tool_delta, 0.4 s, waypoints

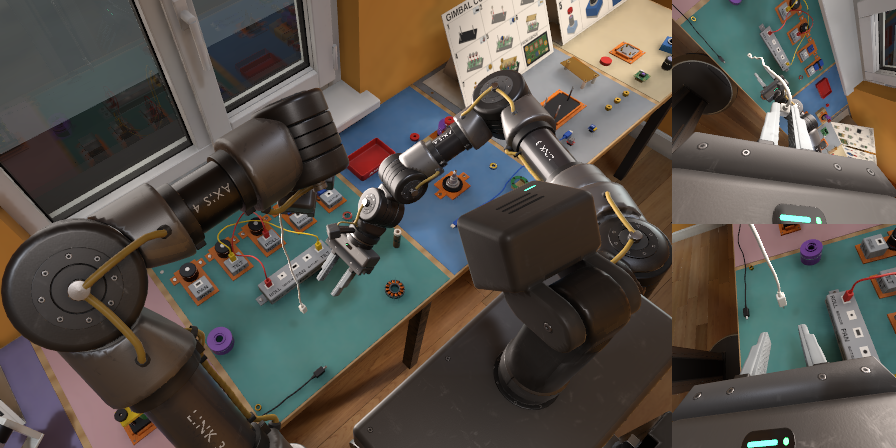R -65 1005 523, -55 70 -45, -64 0 77, 40. L -78 618 477, -4 94 35, 13 -34 93, 13. Base. Camera 1130, -4 83 56, 100 5 0

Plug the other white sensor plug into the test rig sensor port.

R507504516506497495500 L500500500500500500487 B500500500
